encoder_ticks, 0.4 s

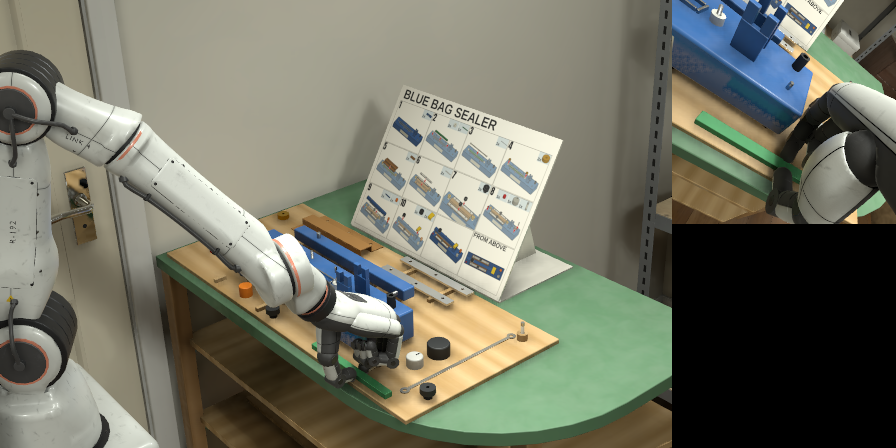R joints 33 2 136 60 24 -97, 499 -178 6, 2 0 -100, 100 -2 2, 0, tips 24 51 154, 26 81 156, 9 62 96, -14 57 86, -29 57 77. Torso joints 457. Base. Camera -321 -1293 960, 52 73 -44, 80 -60 -5
2426,2069,3590,2734,2324,943,0,24,51,154,26,81,156,9,62,96,-14,57,86,-29,57,77,457,0,0,2048

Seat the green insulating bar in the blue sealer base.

2426,2039,3580,2639,2345,1034,0,26,62,149,28,71,151,9,62,91,-15,59,81,-30,58,73,457,0,0,2048
